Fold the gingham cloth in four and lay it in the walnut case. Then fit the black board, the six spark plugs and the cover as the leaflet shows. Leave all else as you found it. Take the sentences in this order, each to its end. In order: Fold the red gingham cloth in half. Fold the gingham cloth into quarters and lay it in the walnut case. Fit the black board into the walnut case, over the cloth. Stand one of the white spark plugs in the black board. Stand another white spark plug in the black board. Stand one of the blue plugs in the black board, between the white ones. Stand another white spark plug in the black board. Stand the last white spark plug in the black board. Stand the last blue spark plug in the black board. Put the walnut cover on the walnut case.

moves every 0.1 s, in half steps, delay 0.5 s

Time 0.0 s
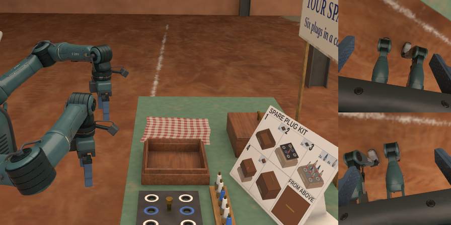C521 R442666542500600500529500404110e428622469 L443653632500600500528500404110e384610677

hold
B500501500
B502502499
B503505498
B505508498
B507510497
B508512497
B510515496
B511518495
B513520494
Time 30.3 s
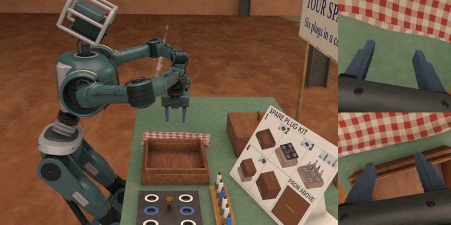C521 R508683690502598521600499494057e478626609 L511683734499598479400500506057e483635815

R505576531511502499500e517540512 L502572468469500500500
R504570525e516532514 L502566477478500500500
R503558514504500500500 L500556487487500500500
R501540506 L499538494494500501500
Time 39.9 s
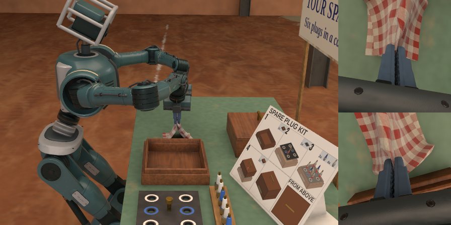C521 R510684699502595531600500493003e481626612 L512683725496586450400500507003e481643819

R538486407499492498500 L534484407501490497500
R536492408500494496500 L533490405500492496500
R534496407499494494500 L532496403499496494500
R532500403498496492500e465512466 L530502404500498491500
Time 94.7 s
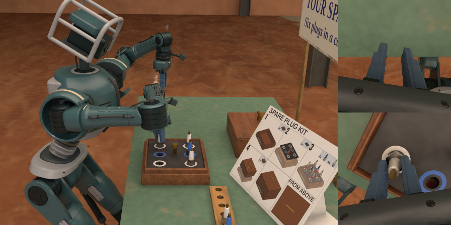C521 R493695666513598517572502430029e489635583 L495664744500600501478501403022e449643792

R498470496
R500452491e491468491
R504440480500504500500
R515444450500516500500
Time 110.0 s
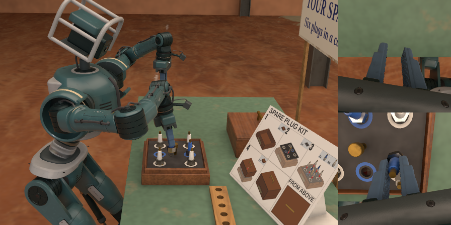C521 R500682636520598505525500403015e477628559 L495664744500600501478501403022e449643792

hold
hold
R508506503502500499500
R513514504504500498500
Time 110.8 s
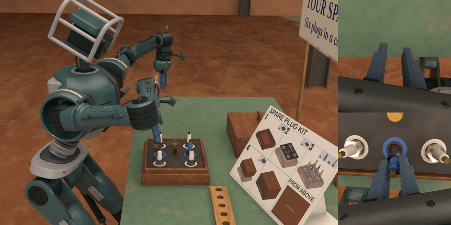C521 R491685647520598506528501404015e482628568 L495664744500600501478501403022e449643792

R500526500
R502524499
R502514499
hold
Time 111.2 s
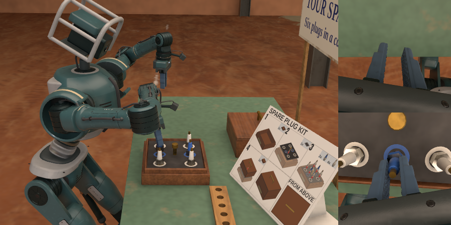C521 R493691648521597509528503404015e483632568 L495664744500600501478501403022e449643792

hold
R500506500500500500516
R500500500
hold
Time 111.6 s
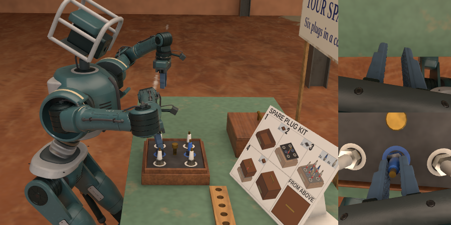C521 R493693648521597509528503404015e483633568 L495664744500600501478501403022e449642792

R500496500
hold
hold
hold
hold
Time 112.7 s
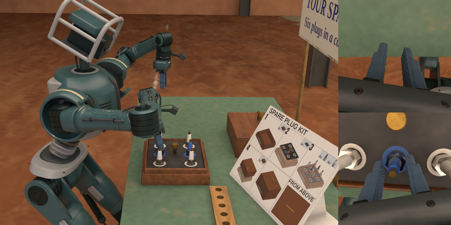C521 R493693648521597509528503404031e483633568 L495664744500600501477501403022e450642792

R499484498 L518502495502506499500
R499484498 L518502495502506499500e513496495
R497484499 L517500494504508498500e520496495
R497486499 L517500494504508498500e522502495
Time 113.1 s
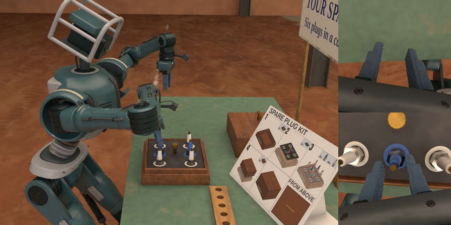C521 R493688647521597509528503404031e483630568 L500664742501600502471502404034e455642791

R498488496499502503500 L512506501498504501500e505502497
R499490494e497496499 L504508509495498503500e454440505
R496494493e493490495 L506502508497498499500e432386498
R495498494 L515496495505506497500e438334480
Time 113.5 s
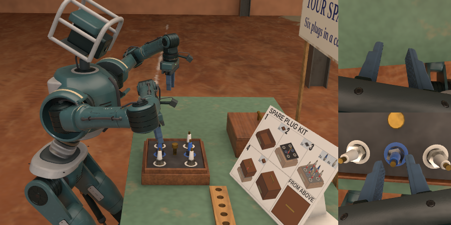C521 R492685647521597509528502404031e482628567 L504664741501600504466504406034e460642790

R496496493500502500500 L529488481512514496500e466314463
R497494490 L537484470513520495500e495332458
R497496490 L540488464513522495500e520370459
R496498493500502500500 L535496467510520497500
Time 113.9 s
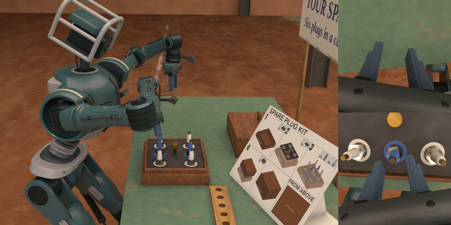C521 R492682646520598508527502404031e481627566 L506666741500600502465502406034e456640791

R496498493 L524502481504514500500
R496496493 L513502495500506500500
R496494493499502503500 L510500497499504498500e507490492
R496496493 L512500496502504499500e504482491
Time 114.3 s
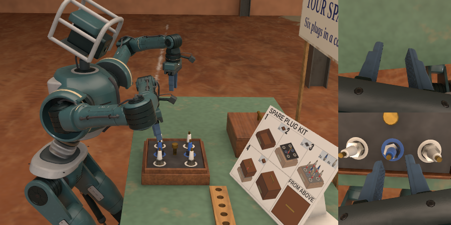C521 R491681644520598508526502404031e480626565 L507665742502600503464504407034e452619788

R498496492 L512502496502504499500
R496496491 L512502496500504500500
R496496491500502500500 L512500496500504500500
R496496493 L512500496502504499500
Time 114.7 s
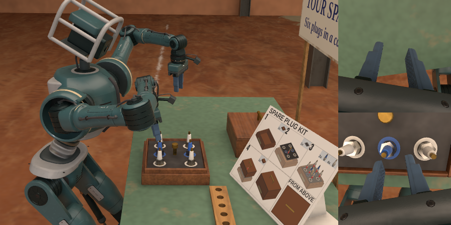C521 R490681643520598508525502403031e479626563 L512665738503600506456507411034e455613785

R496496493 L512500496502504499500
R496496493 L512502496502504499500
R498496492498502501500 L512502496501506497500
R496494488 L515500495501506497500
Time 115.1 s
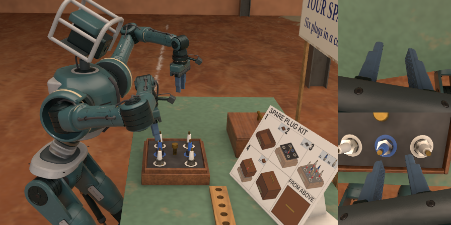C521 R489680641519598507524502403031e478625562 L515665737503600507453508412034e457611783

R485488456500508504500 L548502485504518498500
R469482411499516507500 L590504470507534496500
R461482387497518508500 L614508459510544493500
R460482384497518508500 L617508457508546489500
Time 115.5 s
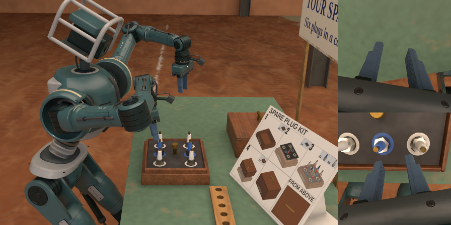C521 R489679639519598507523502403031e477625560 L518665736505600509449510414034e459609782

R458482385498520510500 L618506459508546489500
R458480385498520510500 L619506460507546487500
R455482384497518508500e367524441 L620506458506546486500e571514446
R453482385497516508500e361528456 L620506458504546487500e570528452
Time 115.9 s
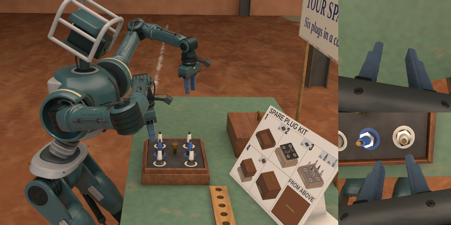C521 R483675622516599504513502401031e464626546 L535666731510599512432515428034e472602772

R450486387498516510500 L618506459504544487500e566532449
R449488389500516509500 L616506460504544487500
R447488390499516507500 L604504461503540487500
R445488391499516507500 L588502467501534488500
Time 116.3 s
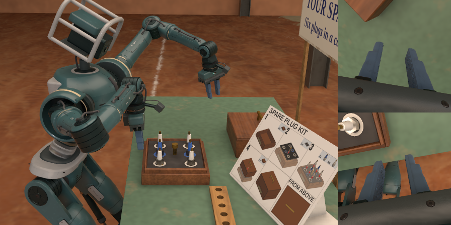C521 R475672600511599502500502400031e437631530 L557668723520597512415523452034e489601758

R454490418499512507500 L557500480500522491500
R470490450 L529500492500510496500
R480490465497504504500 L516500496500506496500
R482492469499506503500 L512500496
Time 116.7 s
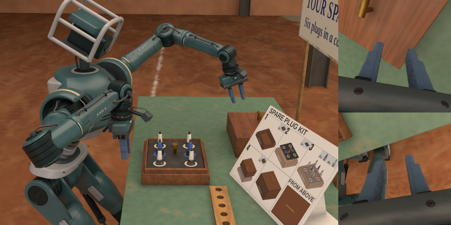C521 R464669576505600501488501401031e407640526 L583669713531595506407532483034e502608746

R481492471e469492509 L508500498499504498500e501502497
R483492475499504503500e467482510 Le503500496
R486492480e478484509 L503498501500500500500
hold
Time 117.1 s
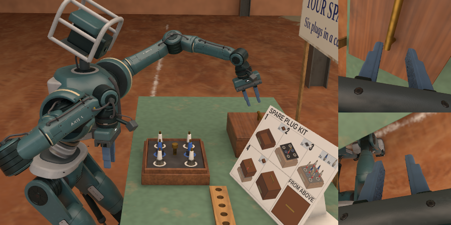C521 R455666561502600500481501402031e395645529 L593669709536593502407536496034e506612741

hold
hold
hold
hold
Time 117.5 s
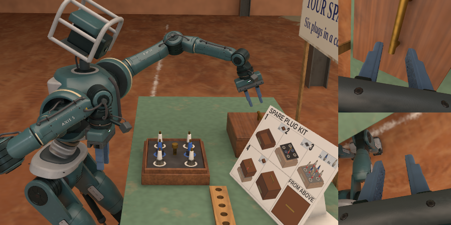C521 R452665555500600500477500403031e389643531 L595669709538593500407538499034e507612741

L499500503
L500500509 B499500498
L500500518500498500500 B499498495
L499498525500496500500 B498497492
L498500532500494500500 B498496490
L497500544500494500500 B497496487
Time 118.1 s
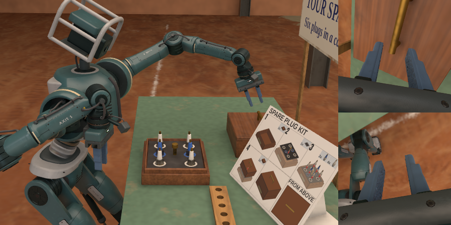C521 R451664554500600500477500403031e388643531 L595669709537593501407537498034e507612741

L498500550500494500500 B496495485
L497500555500494500500 B496494482
L497498560500492500500 B496493481
L499500565500490500500 B495493480
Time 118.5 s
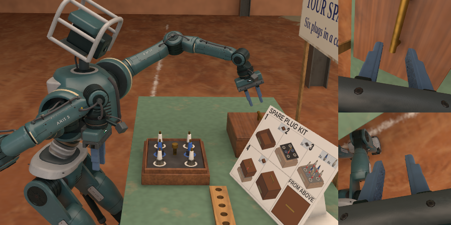C521 R448664552500600500475500403031e385643530 L595669709537593501407537498034e507612741

L497500569502490499500 B495492479
L496498572502492499500 B495492477
L497498569500492500500 B495492477
L497502571500490500500 B495492477
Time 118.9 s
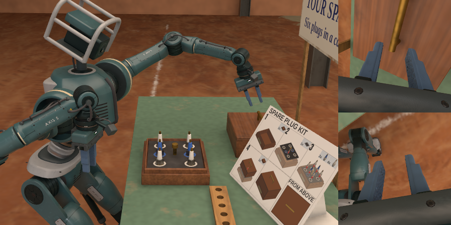C521 R441664549500600500471500404031e375643530 L595669710537593500407537498034e506613740

L497500571500490500500 B495492478
L496500567500492500500 B495493479
L497500564500492500500 B495493480
L497500560500492500500 B495493481
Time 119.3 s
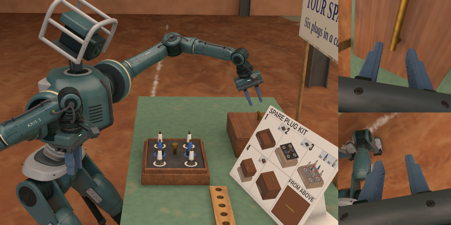C521 R430664545500600500465500407031e363643530 L595669710538593501407538498034e505614739

L497500553501492502500 B496494483
L498500546500494500500 B497495485
L500500540500494500500 B497496488
L500500531 B498497491
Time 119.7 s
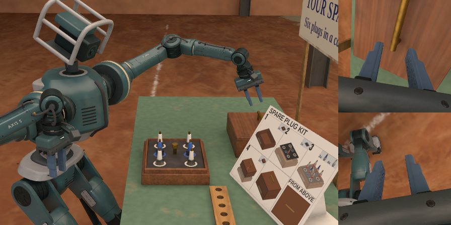C521 R419664542500600500458500409031e352643532 L595669711538593501407538498034e504616737

L500500522 B498497493
L500502513500498500500 B499498495
hold
hold
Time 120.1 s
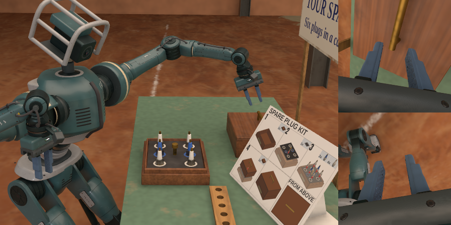C521 R411664540500600500454500411031e344643533 L595669711537593501407537497034e503617735

L502502499
L504508494
L506518486
L512534474500502500500
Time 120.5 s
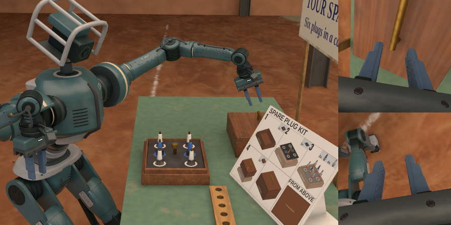C521 R408664539500600500452500412031e341643533 L595669711537593501407537498034e503617735

L519544466
L521552474
L519550488
L516540496
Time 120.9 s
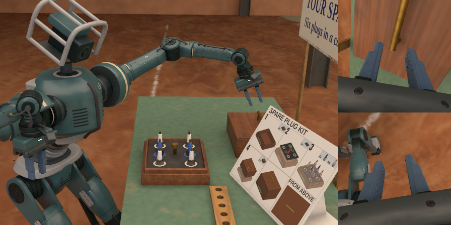C521 R408664539500600500452500412031e341643533 L595671710537593501407537498034e504618734

L511526499498500501466
L504514500
L503506501
hold
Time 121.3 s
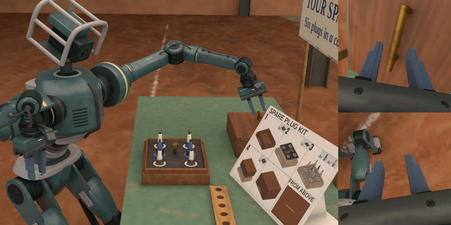C521 R408664539500600500452500412031e341643533 L599681704537593501407537498034e509622728

hold
hold
hold
hold
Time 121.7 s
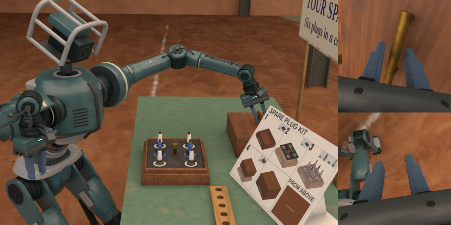C521 R408664539500600500452500412031e341643533 L601686704537593500407537498020e510624726

L500488500
L496474497
L477452489
L449438479
L424426469
L410424463499502498500
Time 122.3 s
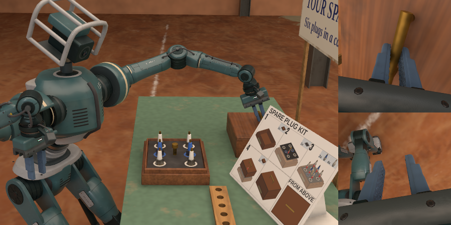C521 R408664539500600500452500412031e341643533 L601686704537593500407537498014e510624726

L402426460
L399430459
L396434458
L393442457500500500500
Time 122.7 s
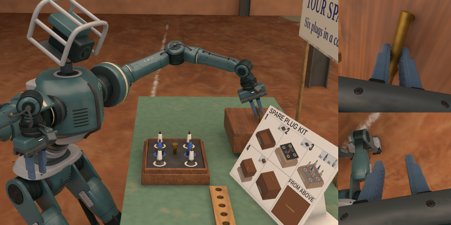C521 R408664539499600500452500412031e341643533 L594676701537593500407537498014e504616733

L392450454
L389458448
L392468440
L393478433
